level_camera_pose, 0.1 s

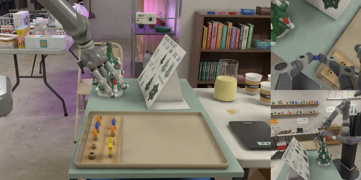R -120 429 1192, 36 91 19, 57 -5 -82, 8, tips 0 -17 175, 30 99 174, 0 14 178, -30 100 174. Base. Camera 555, 1 36 93, 100 -2 0
R470607548536591519557495418008t500500500i500500500m500500500r500500500 B500500500

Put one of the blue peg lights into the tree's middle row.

R467604558536592518553496415000t500508497i500496502m500489495r500497501
